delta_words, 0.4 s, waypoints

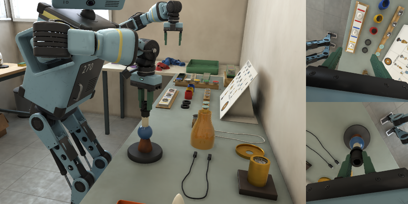R -21 324 876, 0 100 0, -79 0 62, 27. L 124 168 1567, 1 100 -1, 98 -1 -18, 74. Base. Camera 529, 1 33 94, 100 -2 0

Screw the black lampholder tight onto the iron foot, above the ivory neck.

R down 1 ccw 25 open 15 L right 0 B500500500
